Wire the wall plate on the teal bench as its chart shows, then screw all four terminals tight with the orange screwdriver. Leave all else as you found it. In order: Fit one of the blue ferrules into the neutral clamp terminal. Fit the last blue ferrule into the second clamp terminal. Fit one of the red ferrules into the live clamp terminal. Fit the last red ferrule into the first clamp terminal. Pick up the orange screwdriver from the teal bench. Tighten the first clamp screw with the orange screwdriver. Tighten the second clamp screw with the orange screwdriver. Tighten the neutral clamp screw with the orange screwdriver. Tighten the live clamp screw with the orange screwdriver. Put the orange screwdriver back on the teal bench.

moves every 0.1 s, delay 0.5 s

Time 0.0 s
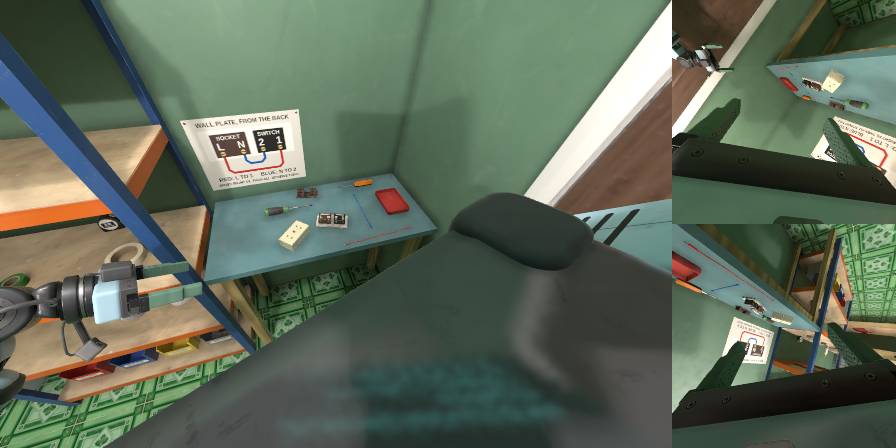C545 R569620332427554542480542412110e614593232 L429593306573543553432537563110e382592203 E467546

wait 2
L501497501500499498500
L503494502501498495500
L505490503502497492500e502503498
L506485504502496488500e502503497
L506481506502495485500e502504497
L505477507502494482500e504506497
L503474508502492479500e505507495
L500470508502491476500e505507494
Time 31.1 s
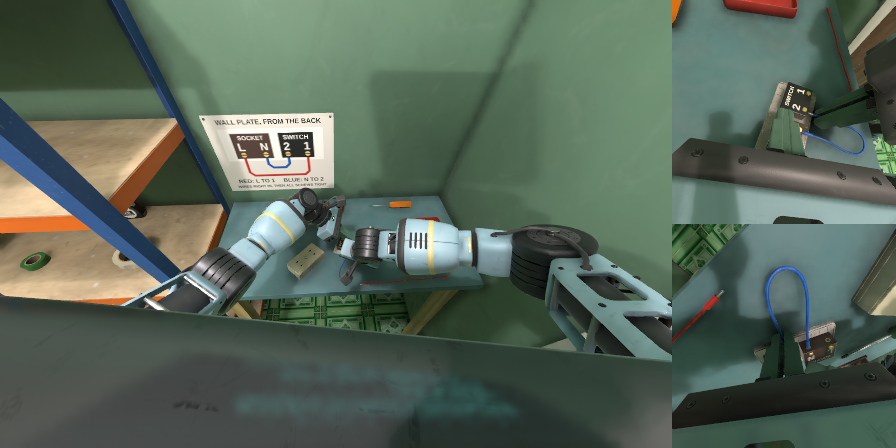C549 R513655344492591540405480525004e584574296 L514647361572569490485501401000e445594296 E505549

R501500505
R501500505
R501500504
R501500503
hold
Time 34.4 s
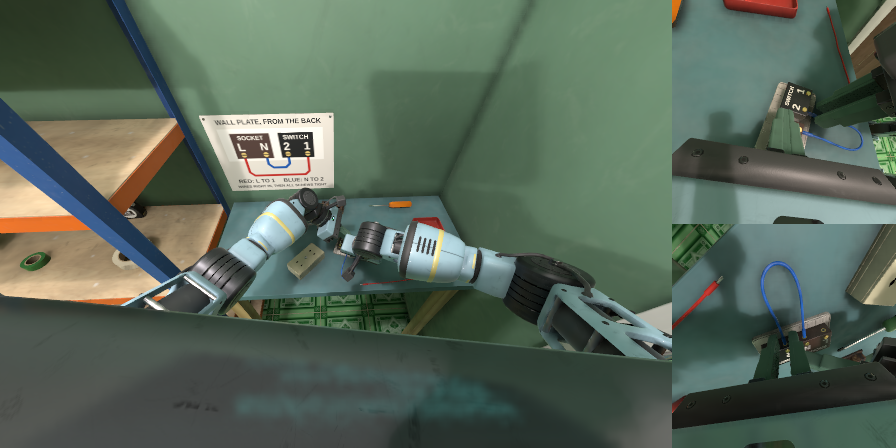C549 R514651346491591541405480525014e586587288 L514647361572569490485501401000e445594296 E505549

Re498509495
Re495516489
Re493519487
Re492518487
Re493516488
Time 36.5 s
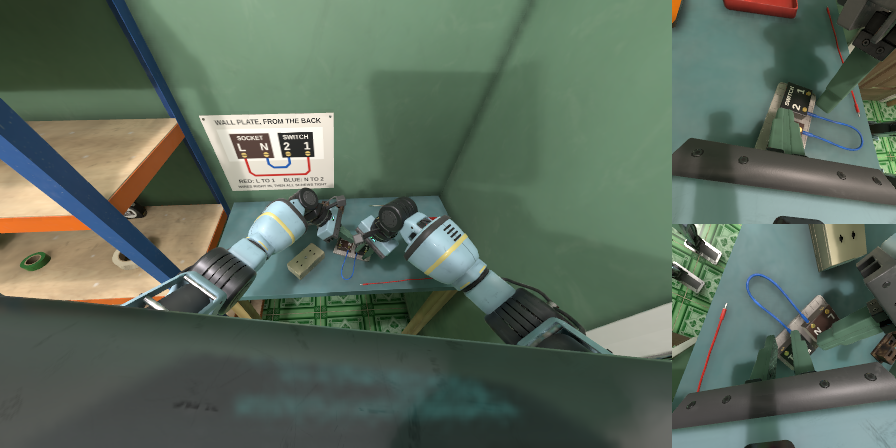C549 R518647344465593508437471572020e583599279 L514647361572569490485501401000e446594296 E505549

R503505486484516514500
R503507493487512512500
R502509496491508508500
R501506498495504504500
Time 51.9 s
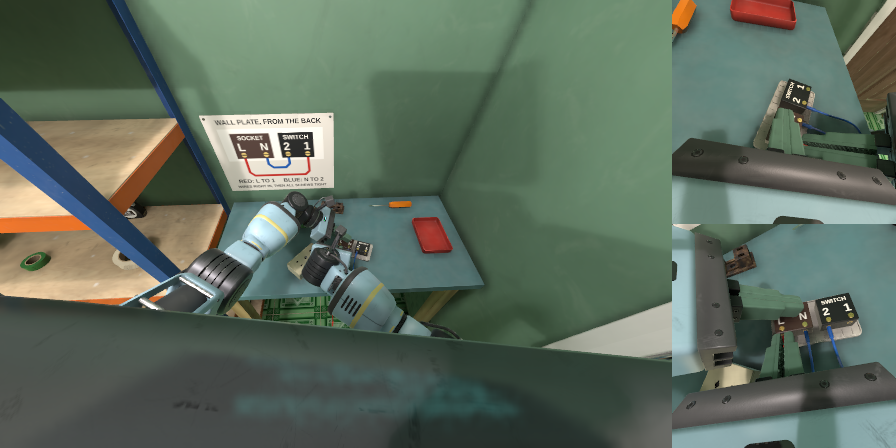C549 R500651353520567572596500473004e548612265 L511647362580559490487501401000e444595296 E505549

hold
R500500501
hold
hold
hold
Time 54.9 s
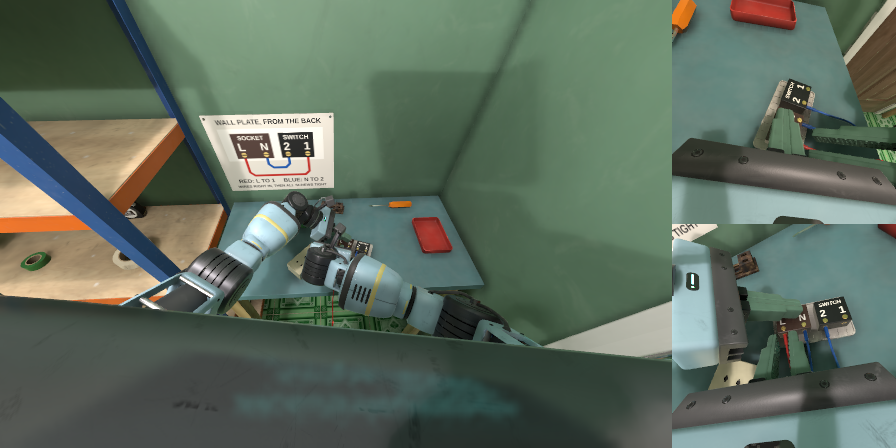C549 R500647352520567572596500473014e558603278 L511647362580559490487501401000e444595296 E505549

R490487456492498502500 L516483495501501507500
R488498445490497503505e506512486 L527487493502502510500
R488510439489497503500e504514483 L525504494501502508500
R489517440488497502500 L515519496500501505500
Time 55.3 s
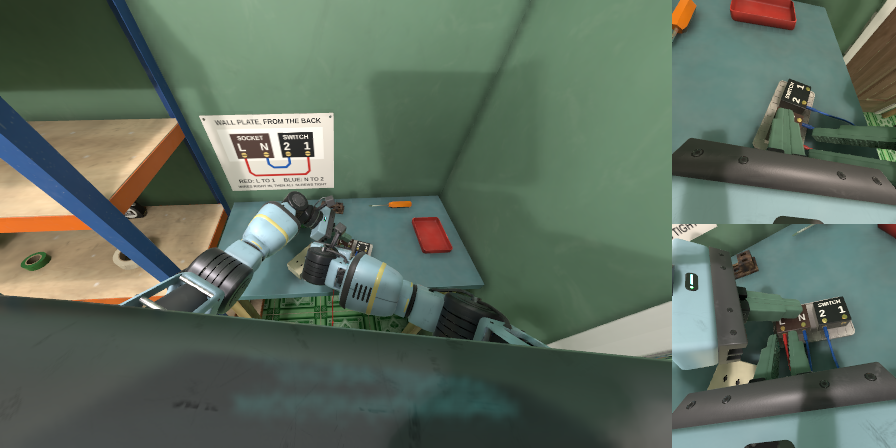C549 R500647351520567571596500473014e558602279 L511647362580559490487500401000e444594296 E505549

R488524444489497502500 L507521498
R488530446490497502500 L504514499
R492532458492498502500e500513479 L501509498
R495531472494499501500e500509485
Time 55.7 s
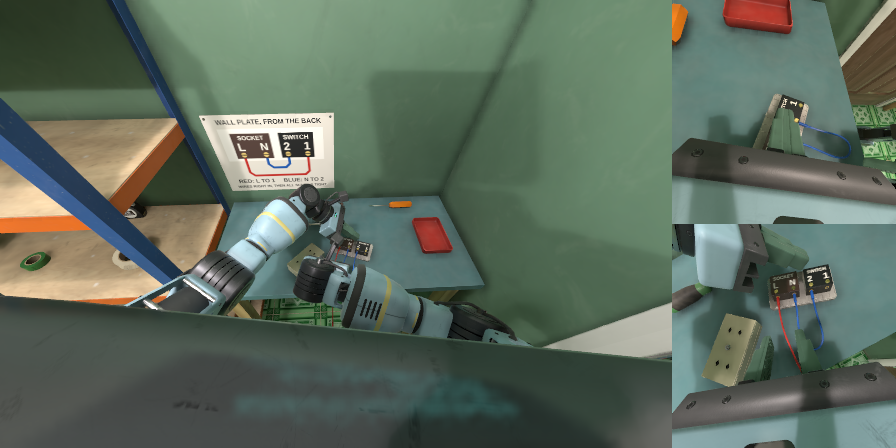C549 R495643331514577562597501477030e561606275 L518641359573568489485501401000e445596295 E505549

R498520487e500505492
R498507496
hold
R500500501
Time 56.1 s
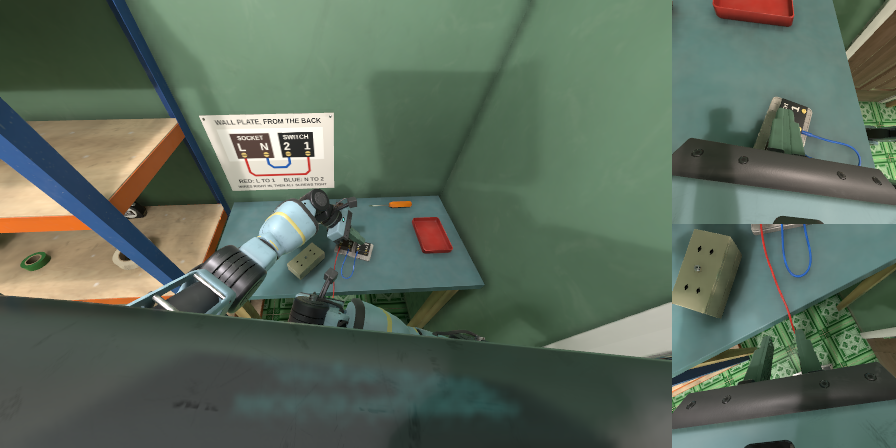C549 R491653307509586551598500481030e561613265 L522647359571569489484501401000e451593297 E505549

hold
hold
hold
R501499502
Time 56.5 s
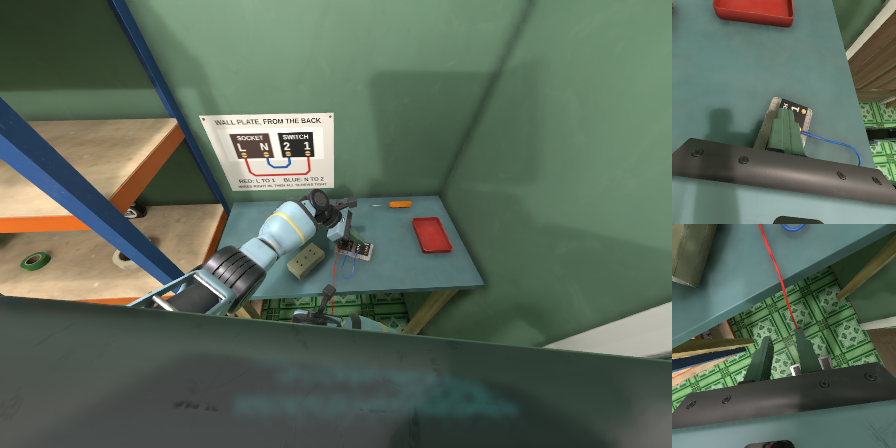C549 R490660301509588548598500482030e561616260 L522647359572569489484501401000e451593296 E505549

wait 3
R504508496508498496497
R508517492515496493500
R510527494517496492497
R510532500514497493500
R508528506508499496500
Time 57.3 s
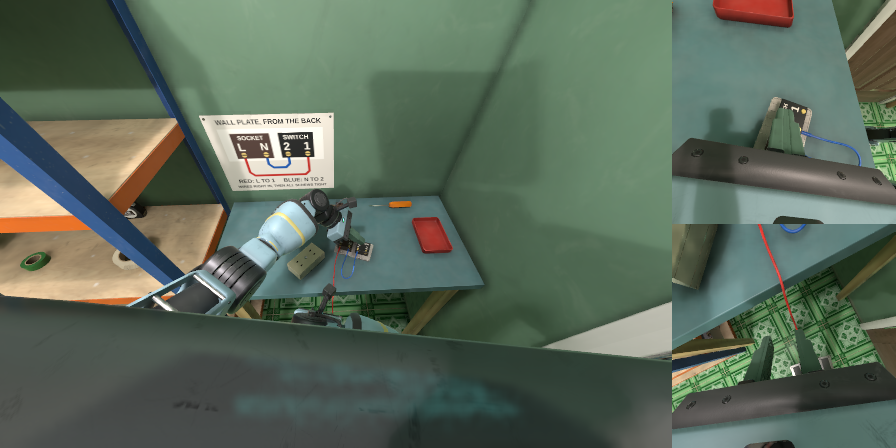C549 R490660301509588547598500481030e561616261 L522647359572569489485501401000e451593296 E505549

R505519510e499499502
R502509507
hold
hold
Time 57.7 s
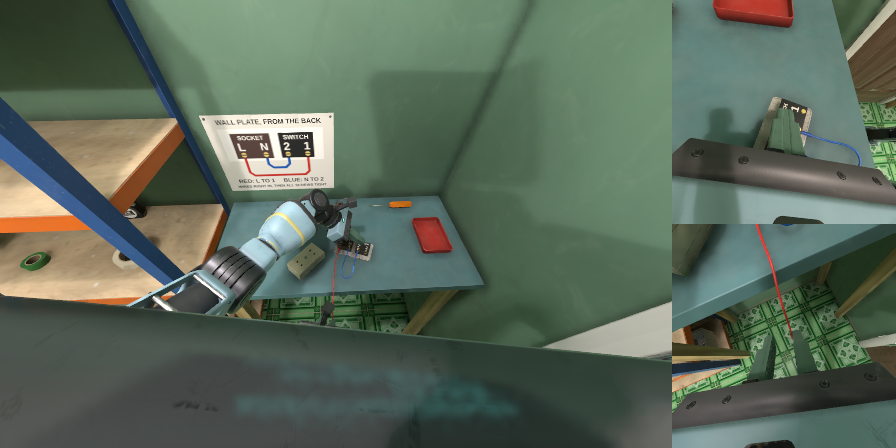C549 R493667299513577562599495485024e562617257 L522647359572569489485501401000e451593297 E505549

hold
R500501501
hold
R500503502499499501490
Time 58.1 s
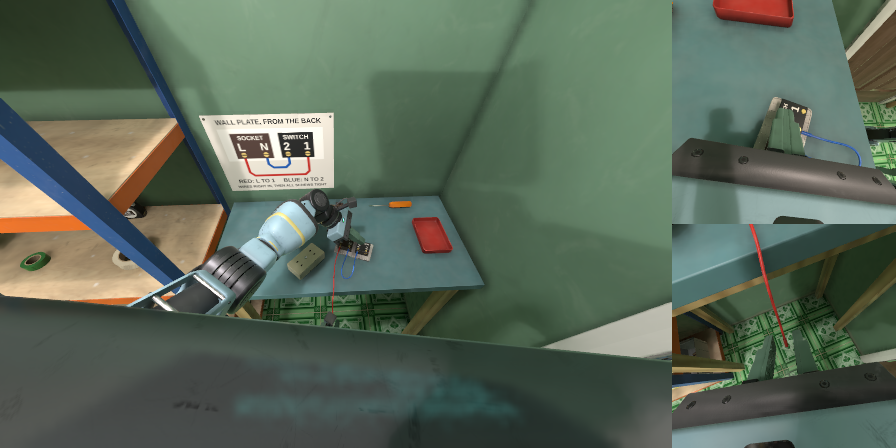C549 R495675302515572568599493485024e562618256 L522647359572569489485501401000e451593296 E505549

R501507505496499502500
R503507506496500501484
R502503504498500501500
hold
hold
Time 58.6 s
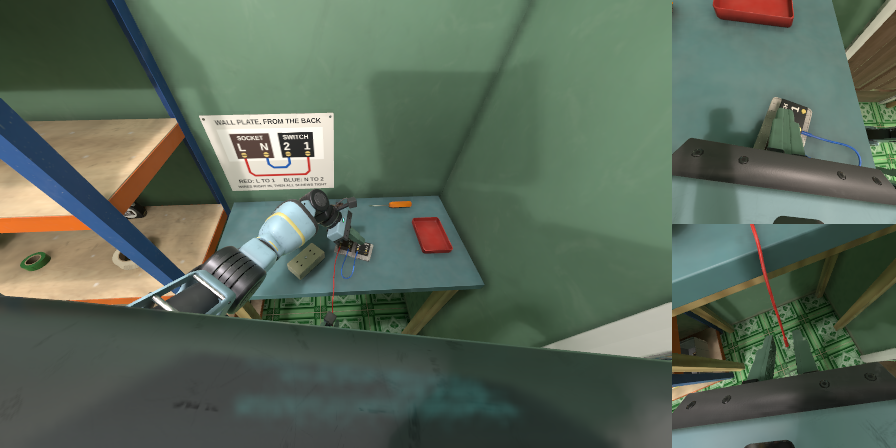C549 R495675302515572568599493486024e562618256 L522647359572569489485501401000e451593296 E505549

hold
hold
hold
R500501500
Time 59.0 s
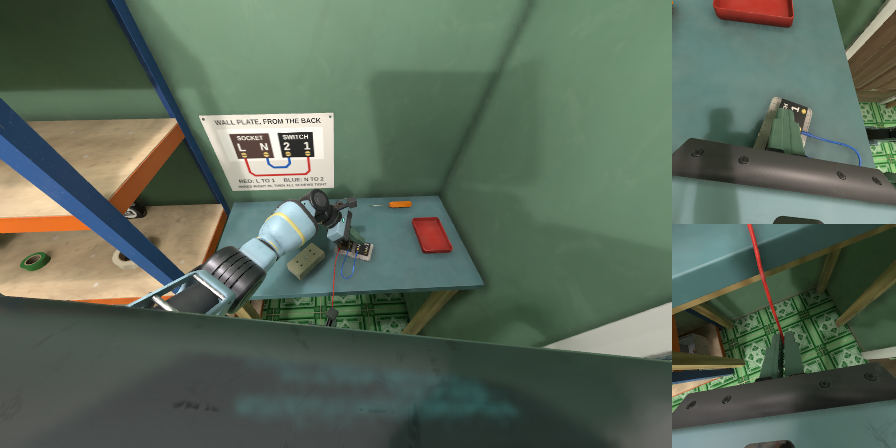C549 R495678303513575565599494487004e563617257 L522647359572569489485501401000e451593296 E505549

R500502500
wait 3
R505494498497494496500
R511488495493487492500
R516483493487481489500
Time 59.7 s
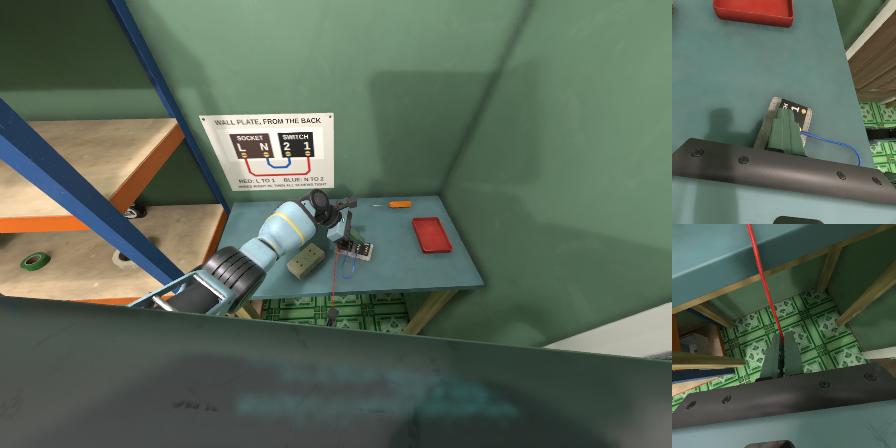C549 R495678303513575565599494487004e563617257 L522647359572569489485501401000e451593296 E505549

R518481491482478487500e526485522
R519479491478476486500e523481526
R519478492476475485500e519479526
R519477495476475485500e513478526
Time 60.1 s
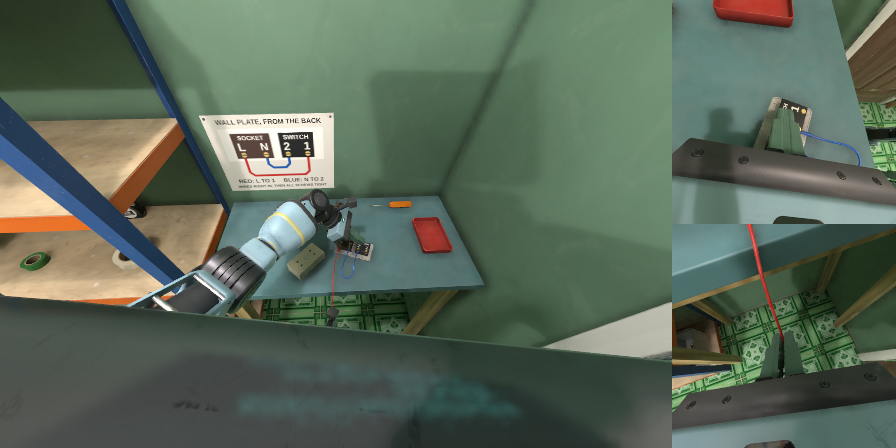C549 R497676302512576563599490493004e564617258 L522647359572569489484501401000e451593296 E505549

R519477499477474485500
R518477503477474485500
R518477506478473485500
R517478510480472486500
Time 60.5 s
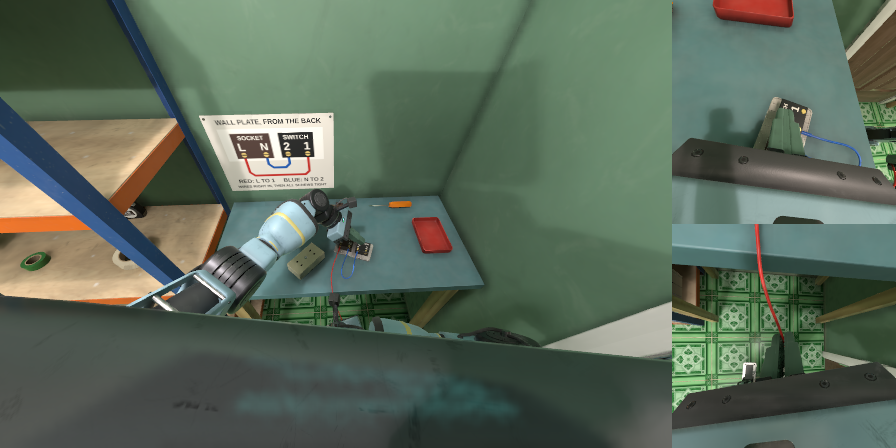C549 R505668299510589545591474531004e575611266 L522647359572569489485501401000e451593296 E505549

R516480515482471487500e496465532
R514482519484469487500e494460532
R513484523487467489500e494458529
R513489526493466492500e500464521
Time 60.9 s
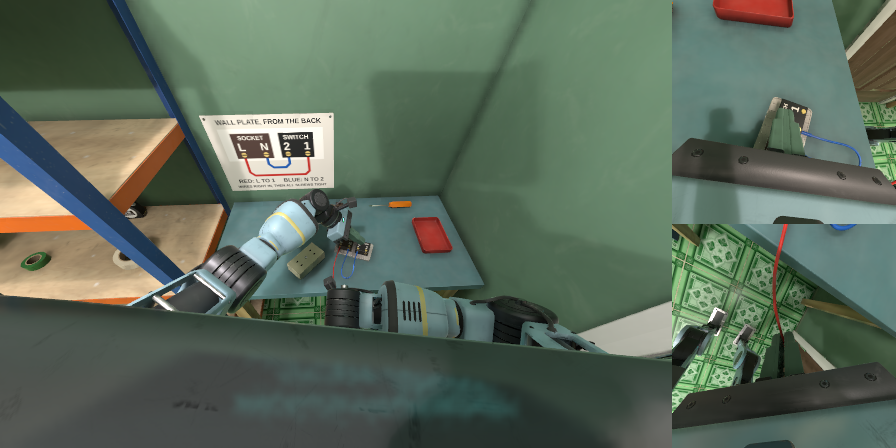C549 R513658299519596519564473572004e579602277 L522647359572569489485501401000e451593297 E505549

R512495529498465496500e507474512
R509499531501464499500e512480507
R506500533502463501500e516483503
R503501533502463501500e518488500
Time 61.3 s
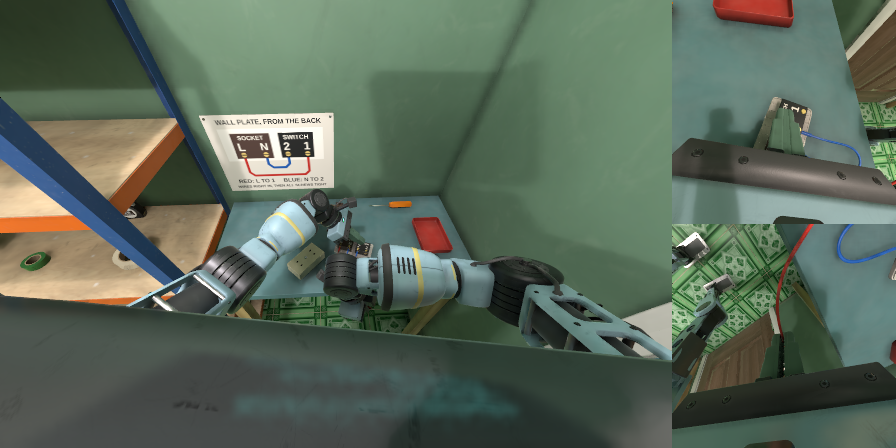C549 R520650305533594507519486597004e578588290 L522647359572569489485501401000e451593296 E505549

R500501534502463502500
R496502534502463502500
R494502534502464502500
R492503532502466502500
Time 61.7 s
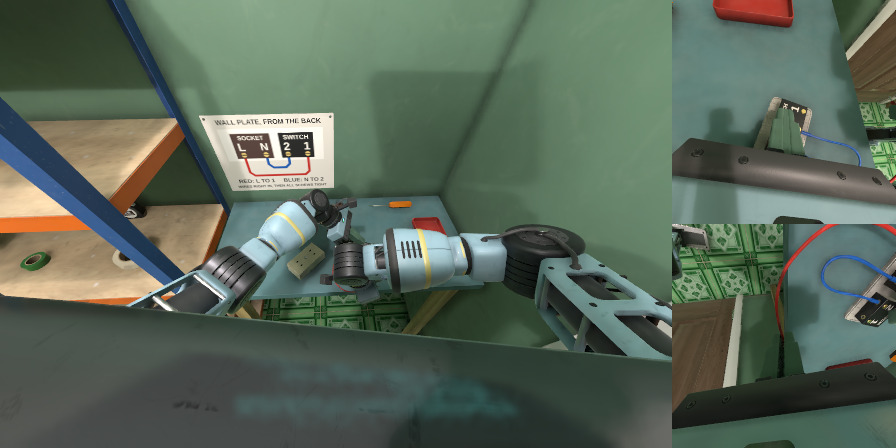C549 R524647318530592523466488593004e580575296 L522647359572569489485501401000e451593296 E505549

R491505527501471502500
R492508519501481502500
R495510511500492501500
R497508505
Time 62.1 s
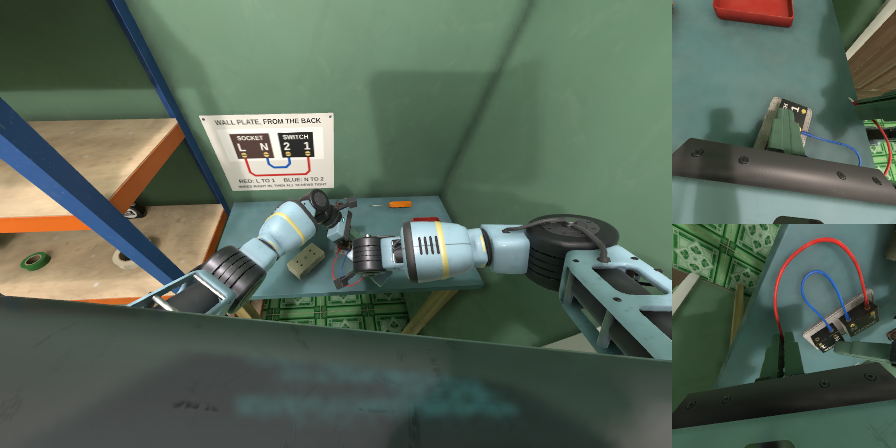C549 R523648332511592538422484561004e587569297 L522647359572569489485501401000e451593296 E505549

hold
hold
hold
R503502500500499500500
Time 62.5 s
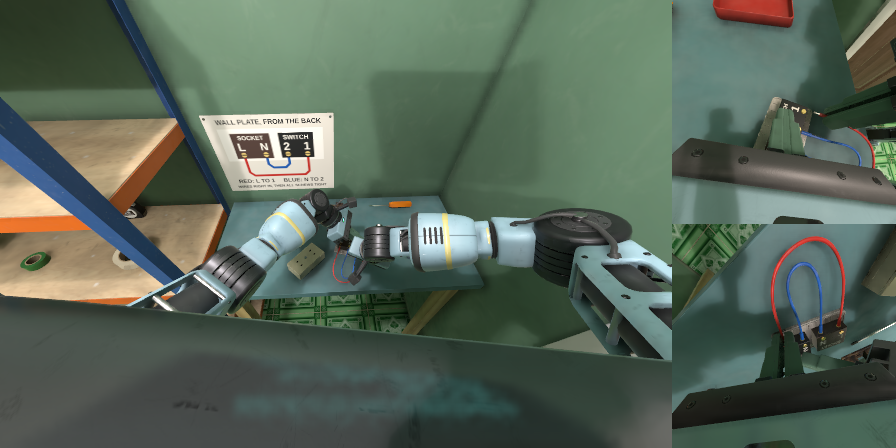C549 R520651342494591540406481529004e589566297 L522647359572569489485501401000e451593296 E505549

R504504499
R503506499
R501506501
hold
hold
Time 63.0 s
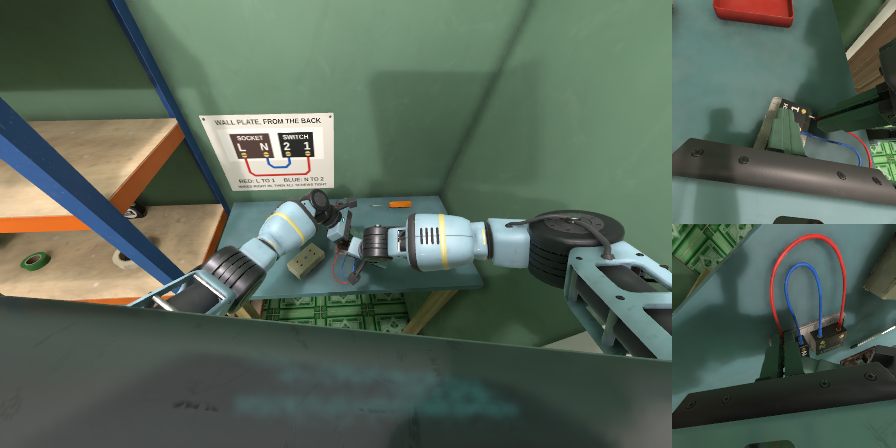C549 R519652343494591540406481529004e588567297 L522647359572569489485501401000e451593296 E505549

hold
R500501501499500501500
R500501503
R500501504
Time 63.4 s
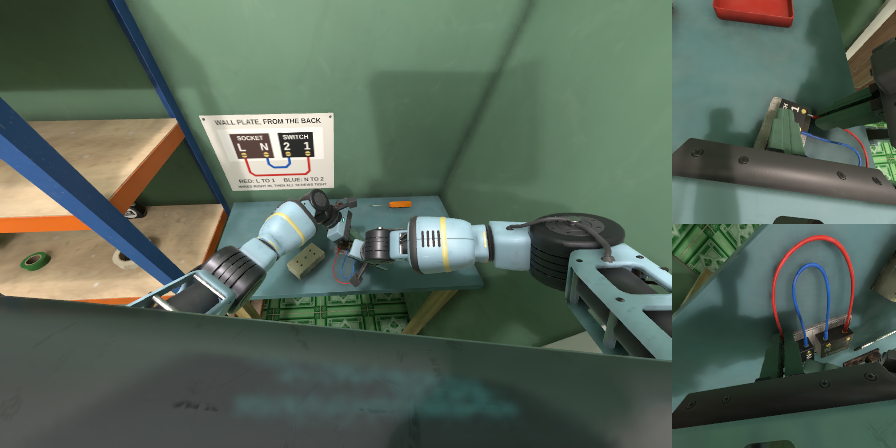C549 R520654343494591540406481528004e588568296 L522647359572569489485501401000e451593296 E505549

R501500504
R501500504
R502500505
R501501505
R501501504
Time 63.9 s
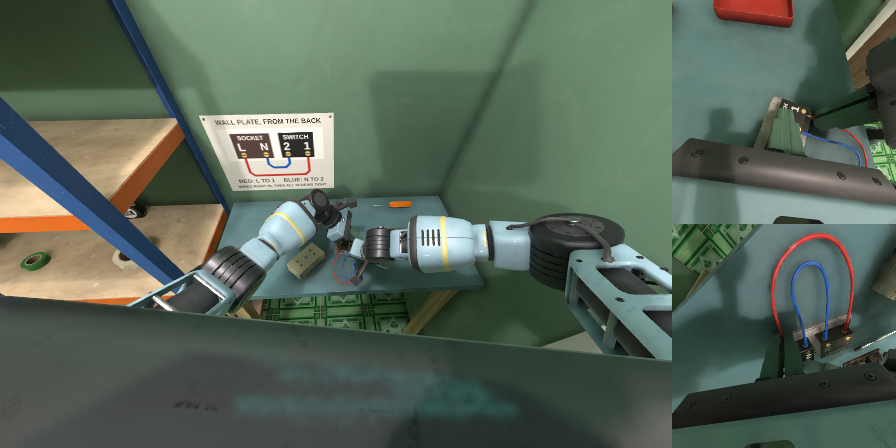C549 R520654343493592539406481528004e588568296 L522647359572569489485501401000e451593296 E505549

R500501502500500501500
R500501501e500497501
hold
hold
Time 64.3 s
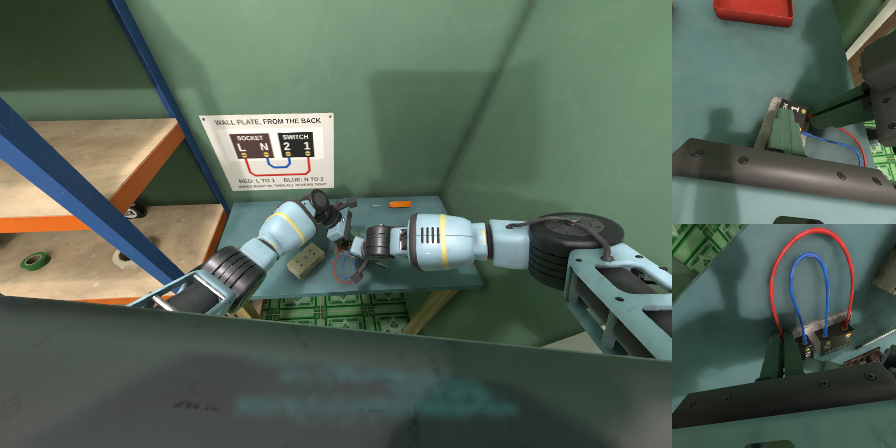C549 R521654345493592539406481528004e588568297 L522647359572569489485501401000e451593296 E505549

R500501501500500500510 L497498499499499501510
R500499500500500500518 L493487501499497501515
R500489497501500501500 L479475510500490500500
R499479494501500502500 L467472515501484500500
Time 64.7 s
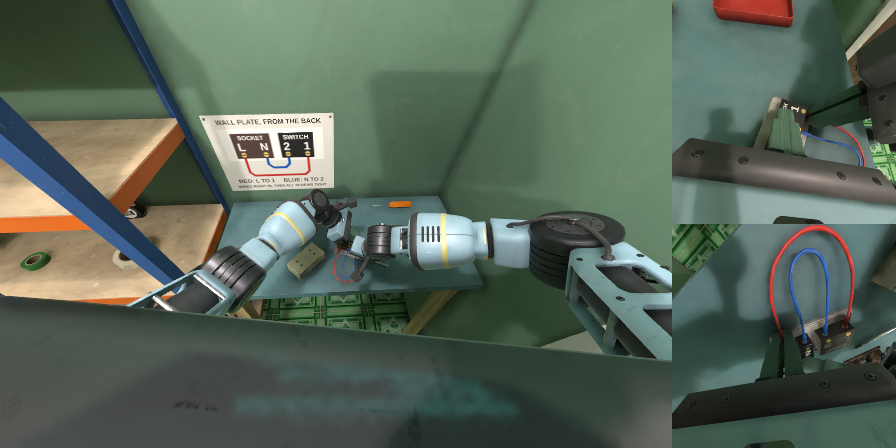C549 R521654345492592539406480528004e588568297 L522647359572569489485501401000e451593297 E505549

R499485494 L474484509500488500500
hold
R501502499500500500500 L500502500
R501502500
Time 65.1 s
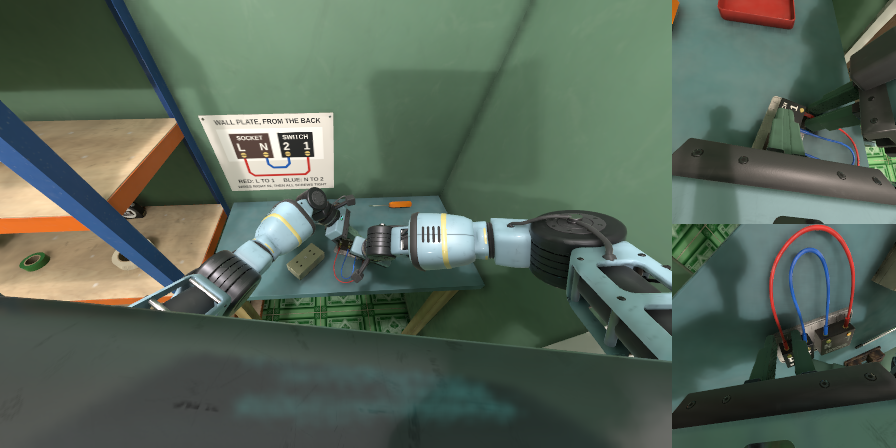C549 R521653345492592539406480528022e588567296 L520643359572569491488500401000e448595295 E505549

hold
hold
hold
L500501500
